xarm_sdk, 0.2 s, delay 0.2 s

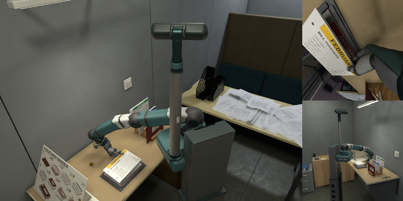R 302 387 73, -62 -78 -9, 12 2 -99, 1, tips 14 38 124, 21 54 125, 4 54 124. Base. Camera -771 536 1188, 79 -28 -54, -36 -93 -4
arm.set_servo_cartesian([301.6, 386.9, 72.7, -95.3, 4.9, 141.2])
arm.set_gripper_position(5)
arm.move_thumb(14.3, 38.4, 123.7)
arm.move_index(21.1, 53.6, 124.9)
arm.move_middle(3.6, 54.2, 124.3)
base.move(0.0, 0.0, 0.0)

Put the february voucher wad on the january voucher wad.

arm.set_servo_cartesian([303.1, 384.8, 72.6, -94.2, 6.3, 139.8])
arm.set_gripper_position(0)
arm.move_thumb(15.3, 72.8, 105.5)
arm.move_index(18.6, 28.0, 110.1)
arm.move_middle(4.2, 46.1, 120.9)
base.move(0.1, 0.0, 0.0)
